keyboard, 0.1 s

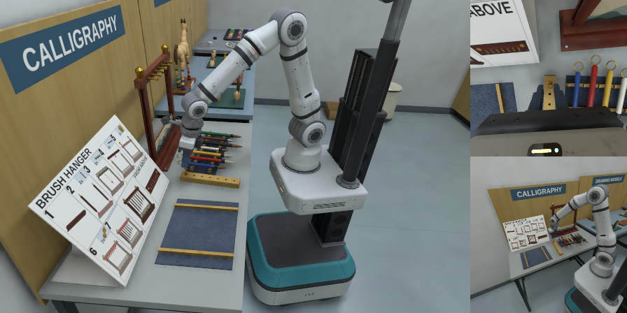R -164 606 857, -20 98 1, 7 0 100, 20. Base. Camera 687, 1 56 83, 100 -2 0

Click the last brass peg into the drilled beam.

> f6 w1
